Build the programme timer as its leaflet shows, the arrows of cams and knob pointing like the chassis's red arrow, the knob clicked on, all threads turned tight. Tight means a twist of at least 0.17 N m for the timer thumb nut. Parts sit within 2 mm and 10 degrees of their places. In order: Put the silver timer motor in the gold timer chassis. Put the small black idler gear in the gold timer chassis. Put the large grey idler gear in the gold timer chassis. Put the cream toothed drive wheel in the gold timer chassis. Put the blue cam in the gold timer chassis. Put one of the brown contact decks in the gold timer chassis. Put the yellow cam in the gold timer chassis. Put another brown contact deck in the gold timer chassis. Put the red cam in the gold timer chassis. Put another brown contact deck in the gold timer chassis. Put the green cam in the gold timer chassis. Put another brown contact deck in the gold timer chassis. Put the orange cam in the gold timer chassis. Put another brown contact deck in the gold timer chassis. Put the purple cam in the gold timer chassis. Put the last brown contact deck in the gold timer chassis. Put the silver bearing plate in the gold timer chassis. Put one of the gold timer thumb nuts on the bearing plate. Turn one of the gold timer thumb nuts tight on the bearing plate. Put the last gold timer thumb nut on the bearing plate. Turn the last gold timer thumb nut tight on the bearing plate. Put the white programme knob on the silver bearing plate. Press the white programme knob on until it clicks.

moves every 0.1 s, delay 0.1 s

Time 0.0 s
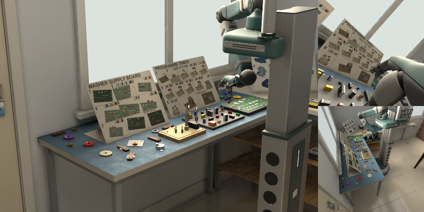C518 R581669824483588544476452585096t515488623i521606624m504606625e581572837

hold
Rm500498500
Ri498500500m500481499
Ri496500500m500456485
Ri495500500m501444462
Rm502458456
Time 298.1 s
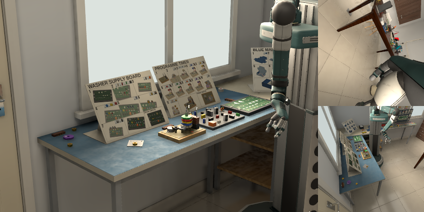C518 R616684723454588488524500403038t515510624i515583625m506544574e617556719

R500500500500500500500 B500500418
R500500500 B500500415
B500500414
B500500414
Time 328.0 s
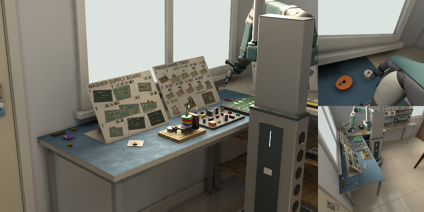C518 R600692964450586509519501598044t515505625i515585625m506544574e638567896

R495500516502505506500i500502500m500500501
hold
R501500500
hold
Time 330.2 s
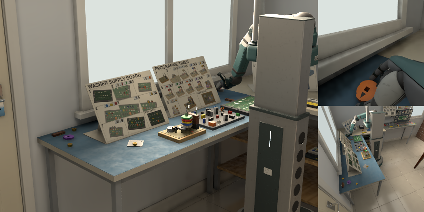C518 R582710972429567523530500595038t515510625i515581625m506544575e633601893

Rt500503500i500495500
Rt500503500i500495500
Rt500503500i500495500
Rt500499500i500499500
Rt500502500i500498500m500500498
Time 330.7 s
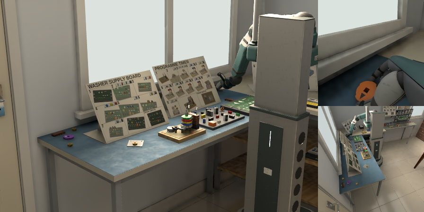C518 R582710972429567523530500595033t515512625i515576626m506544575e633601893

Rm500500497
R499499500499499497500t500504500i500497500m500500497
R499498501498496492500m500500497
R498498501497493487500i500496499
R498498501496489482500
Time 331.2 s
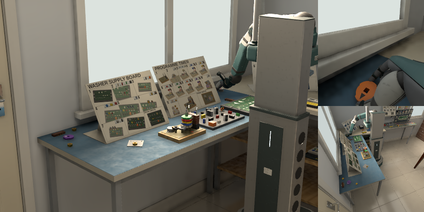C518 R582709972432570520528500596033t515512625i515576626m506544571e633600893

R498497502496488482500
R498498501497490486500
R499499501499494492500
R500499500500497496500
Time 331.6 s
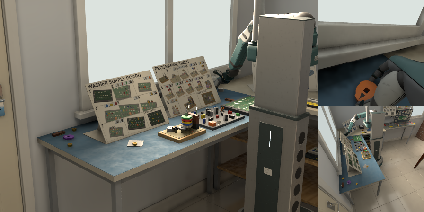C518 R581709973448585507513500599033t516512625i515575625m506544570e632596893

hold
hold
hold
Rt499502500i500499500
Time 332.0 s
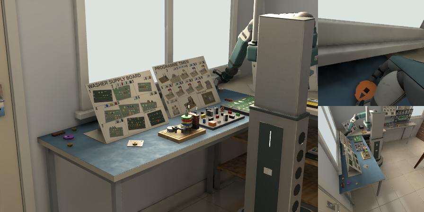C518 R582709973451587505510500600033t516512625i515575625m506544570e632595894

Rt501500500i500499500
Rt500498500i500502500
R500500500t500495500i500504500
Rt500495500i500505500
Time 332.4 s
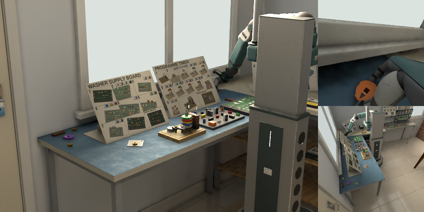C518 R582709973451587505510500600034t516511625i515576625m506544570e632595894

Rt500498500i500506500m500500501
Rt500501500i500505500m500500503
hold
Rm500500503
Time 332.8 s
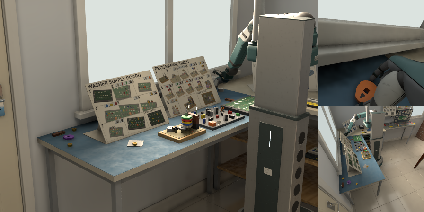C518 R581709973451587505510500600041t516508625i515583625m506544571e632595894

R500500500
hold
hold
R500501498500503503500t499499499i500502500
R501502496500505506500t499498499
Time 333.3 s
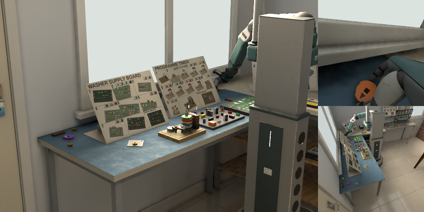C518 R581709973450586506511500599040t516509625i515584625m506544574e632595893

R501501496500504505500
hold
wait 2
Rt500506500i500494500
hold
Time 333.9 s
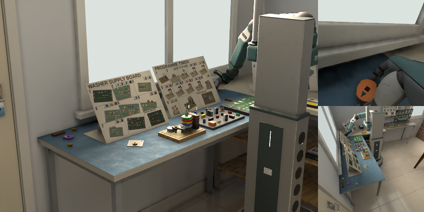C518 R581710972446584508515500599043t515507624i515586625m506544574e632595893

Rt500506500
Rt500504500i500495500
Rt500504500i500495500
Ri500495500
Rt500504500i500495500
Rt500502500i500497500
Rt500506500i500494500m500500498
Rt501509499i501491499m500500497
R500496500m500500497
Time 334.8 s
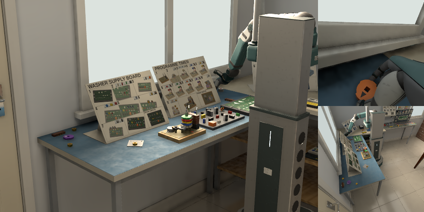C518 R582709972446584508515500599031t515515624i515579625m506544574e632595893

R500487500t500509499i501489499m500500497
R501478497m500500497
R504473491m500500497
R510474479m500500497
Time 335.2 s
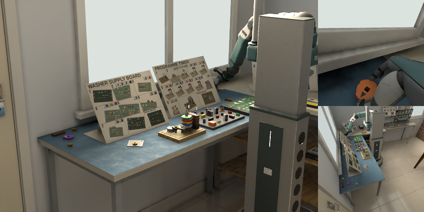C518 R582705971446584508515500599030t515516624i515577626m506544570e632589894

R517477463
R522481450500499500500m500500497
R524485444
R525488442t501510499m500500497
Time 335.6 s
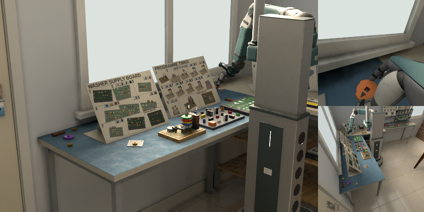C518 R589695957446584508515500599030t515516624i515577626m506544566e632571894

R526489443
R524488442499499500500
R520486441499498500500m500501499
R507482443500495500500
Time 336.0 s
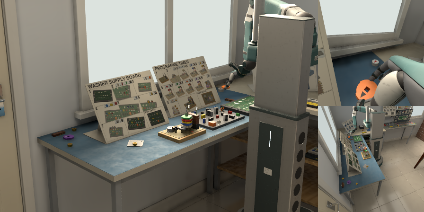C518 R600689933446584507514500599030t515516624i515577626m506544564e632560892

R487477449500491500500
R469473455500488500500
R459471459499486500500
R456472462499486500500
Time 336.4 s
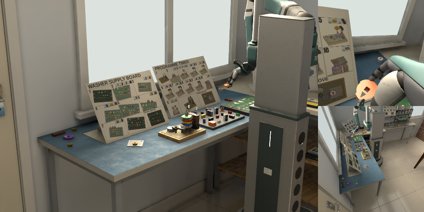C518 R597680912446584502503500600031t515516624i515577626m506545563e626550884

R457475464500487500500
R462481470500488500500
R470490478500491500500
R481496487499495501500
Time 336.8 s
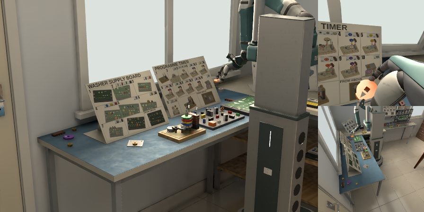C518 R580670897447584491484500599031t515516624i515577626m506545563e618539871

R491499494
hold
hold
hold
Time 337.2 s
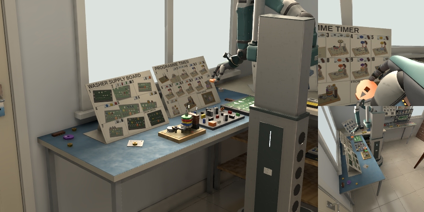C518 R576669894447584489480501598031t515516624i515577626m506545563e616538869

B495500502
B483500506
B470500511
B465500512
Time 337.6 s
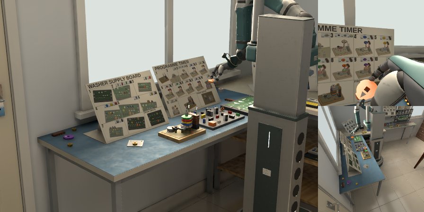C518 R572669890447584488479501598031t515516624i515577626m506545563e614538866

B472500510
R502500501500500500500 B487500506
B498500508
B502500516
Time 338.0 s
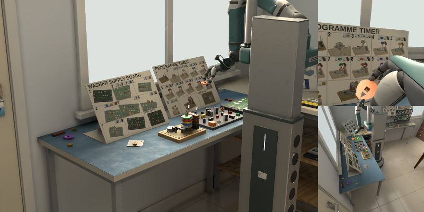C518 R562669880447584487476500597031t515516624i515577626m506545563e604538857

B501500529
R497500497 B500500541
B499500551
B500500559
